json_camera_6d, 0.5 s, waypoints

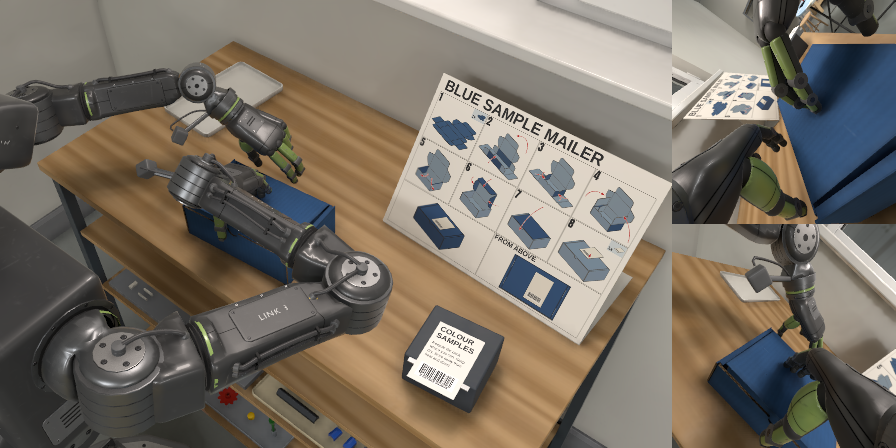R -179 -23 1263, 3 62 78, 35 -74 57, 94, tips 15 -6 124, 21 102 125, 4 102 125, -12 101 122, -28 100 105. L -116 -109 1382, 29 52 80, -81 -31 50, 80, tips 15 1 125, 24 -94 125, 6 -94 125, -10 -41 66, -22 -39 59. Base. Camera 999, 0 -68 -73
{"right": {"position": [-0.179, -0.023, 1.263], "rotation": [-0.937, -0.253, 0.239, 0.347, -0.742, 0.574], "gripper": 0.094, "thumb": [0.015, -0.006, 0.124], "index": [0.021, 0.102, 0.125], "middle": [0.004, 0.102, 0.125], "ring": [-0.012, 0.101, 0.122], "little": [-0.028, 0.100, 0.105]}, "left": {"position": [-0.116, -0.109, 1.382], "rotation": [-0.508, 0.794, -0.334, -0.810, -0.310, 0.497], "gripper": 0.080, "thumb": [0.015, 0.001, 0.125], "index": [0.024, -0.094, 0.125], "middle": [0.006, -0.094, 0.125], "ring": [-0.010, -0.041, 0.066], "little": [-0.022, -0.039, 0.059]}, "base": [0.000, 0.000, 0.000]}

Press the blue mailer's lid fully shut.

{"right": {"position": [-0.177, -0.013, 1.269], "rotation": [-0.945, -0.234, 0.227, 0.325, -0.728, 0.604], "gripper": 0.090, "thumb": [0.015, -0.007, 0.124], "index": [0.021, 0.101, 0.125], "middle": [0.005, 0.096, 0.126], "ring": [-0.012, 0.101, 0.122], "little": [-0.028, 0.101, 0.105]}, "left": {"position": [-0.116, -0.110, 1.382], "rotation": [-0.509, 0.794, -0.332, -0.810, -0.310, 0.498], "gripper": 0.080, "thumb": [0.015, 0.001, 0.125], "index": [0.024, -0.094, 0.125], "middle": [0.006, -0.094, 0.125], "ring": [-0.010, -0.041, 0.066], "little": [-0.021, -0.039, 0.059]}, "base": [0.000, 0.000, 0.000]}
